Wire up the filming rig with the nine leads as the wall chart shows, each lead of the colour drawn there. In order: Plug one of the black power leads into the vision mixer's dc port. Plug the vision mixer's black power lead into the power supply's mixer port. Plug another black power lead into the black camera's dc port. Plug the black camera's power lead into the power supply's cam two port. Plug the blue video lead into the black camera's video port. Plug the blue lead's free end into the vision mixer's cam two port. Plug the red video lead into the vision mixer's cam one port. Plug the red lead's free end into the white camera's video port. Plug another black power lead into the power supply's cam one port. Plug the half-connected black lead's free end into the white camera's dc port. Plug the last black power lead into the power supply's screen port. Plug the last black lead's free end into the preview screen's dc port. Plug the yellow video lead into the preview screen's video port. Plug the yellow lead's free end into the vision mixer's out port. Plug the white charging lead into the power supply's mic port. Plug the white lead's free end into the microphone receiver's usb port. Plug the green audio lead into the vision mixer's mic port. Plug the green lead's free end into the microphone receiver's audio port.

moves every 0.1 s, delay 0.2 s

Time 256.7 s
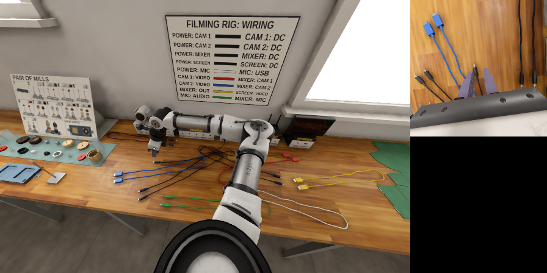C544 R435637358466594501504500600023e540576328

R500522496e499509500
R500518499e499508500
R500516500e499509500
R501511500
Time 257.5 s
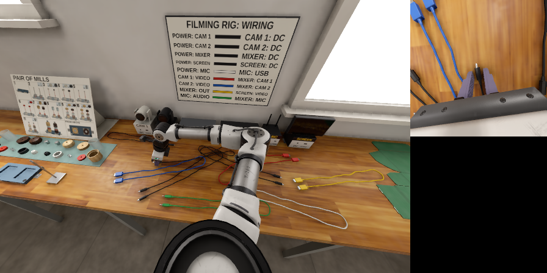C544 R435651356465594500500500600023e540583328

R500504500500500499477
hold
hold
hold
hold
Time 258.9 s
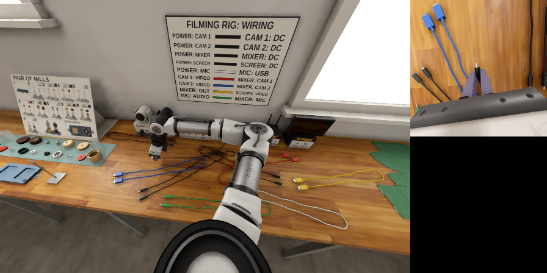C544 R436640355466594501502500600011e541579327

R522489514500525500500
R523497514500526500500
R524499515501526500500e516491490
R524500514501526500500e513489491
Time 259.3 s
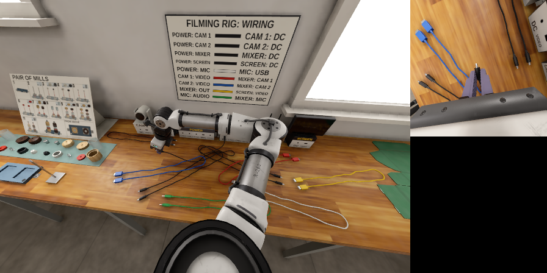C544 R443632360467594511531500595011e546571324

R524500514501527500500e510488492
R525500514500527500500
R525500514500526500500
R525500514501526500500
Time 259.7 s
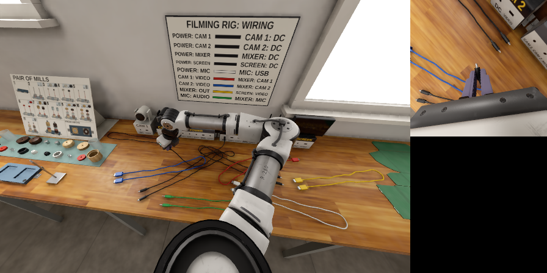C544 R453633366473594522563500577011e552568321

R524500513501527500500
R525500513501527500500e503491496
R526500513500527500500
R526499513500526500500
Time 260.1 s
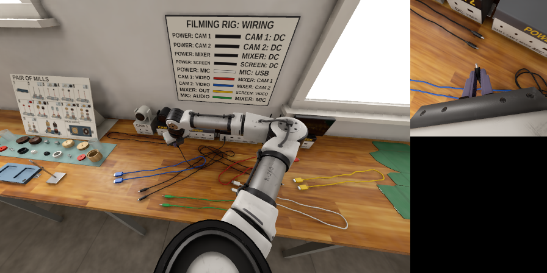C544 R463632371483594530587500549011e555566318

R525500513500526500500
R525501514501526499500
R525503514501526499500e498497501
R521511517501521500500e498502502
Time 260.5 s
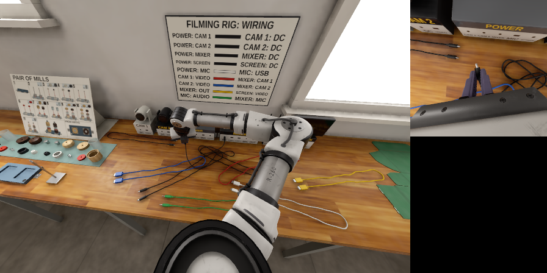C544 R473633376495594534599500515011e556564317

R516519520500515500500e496510505
R509523518500508500500e495513506
R504519514
R501511508
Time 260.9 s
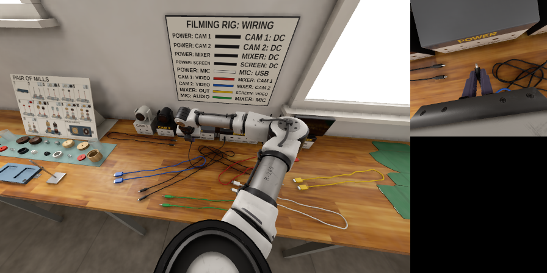C544 R481638383504594534599500488011e555566318

hold
hold
hold
hold
R505501506500500501500
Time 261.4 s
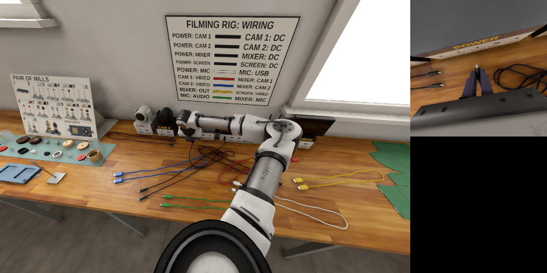C544 R482642386505594535599500487011e554569319

R509502512
R509502515499500501500
R505501514
R502500513
R501500511
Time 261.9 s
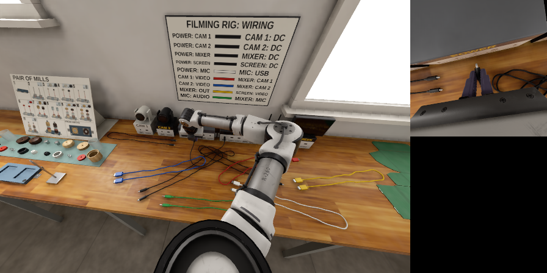C544 R484643390504594534599501487011e554570319

R501500510e497498502
R501500510
R501499511
R501499512
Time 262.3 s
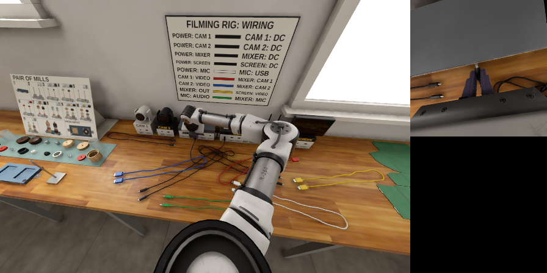C544 R485643394504594534599501487011e553571320

R501499511
hold
hold
R500499502
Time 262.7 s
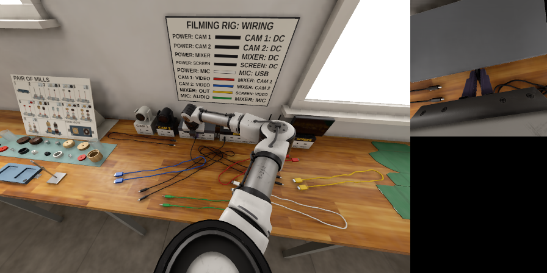C544 R486644397504595532599500487011e551571321

R499499499
R499499498
hold
hold
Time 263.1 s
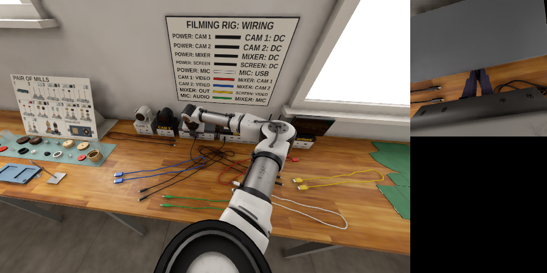C544 R486643396504594533599500487011e552571321

R499499499500500500512
hold
hold
hold
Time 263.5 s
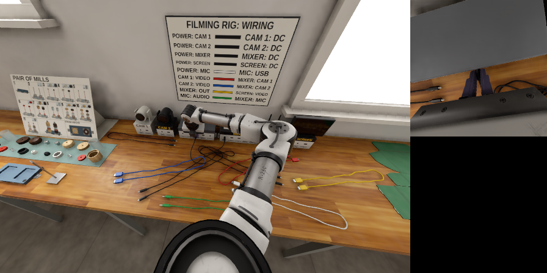C544 R485644396504594534599500487012e552571320

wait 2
R500489496
R499478492500501500500e503485496
R494470493501507500500
R488473495500515500500
